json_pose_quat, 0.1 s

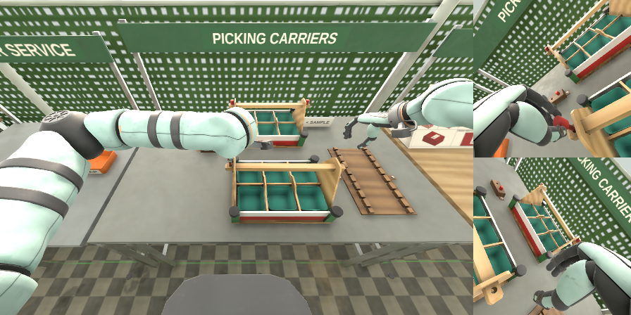R 500 -359 243, 0 0 -100, 94 34 0, 35, tips 13 16 104, 18 63 105, 4 63 106. L 461 21 218, 2 0 -100, -97 -26 -2, 9, tips 13 -27 105, 19 -51 106, 3 -46 105. Base. Head 0 42. Camera 135 -2 580, 66 0 -75, 0 -100 0
{"right": {"position": [0.500, -0.359, 0.243], "rotation": [0.001, 0.574, 0.819, 0.001], "gripper": 0.035, "thumb": [0.013, 0.016, 0.104], "index": [0.018, 0.063, 0.105], "middle": [0.004, 0.063, 0.106]}, "left": {"position": [0.461, 0.021, 0.218], "rotation": [0.008, -0.793, 0.609, -0.009], "gripper": 0.009, "thumb": [0.013, -0.027, 0.105], "index": [0.019, -0.051, 0.106], "middle": [0.003, -0.046, 0.105]}, "base": [0.000, 0.000, 0.000], "head": [-0.001, 0.734]}

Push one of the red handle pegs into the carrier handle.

{"right": {"position": [0.500, -0.358, 0.243], "thumb": [0.012, 0.016, 0.104]}, "left": {"position": [0.460, 0.020, 0.216], "rotation": [0.007, -0.793, 0.609, -0.009], "gripper": 0.000, "thumb": [0.014, -0.033, 0.103], "index": [0.018, -0.045, 0.104], "middle": [0.003, -0.045, 0.105]}}
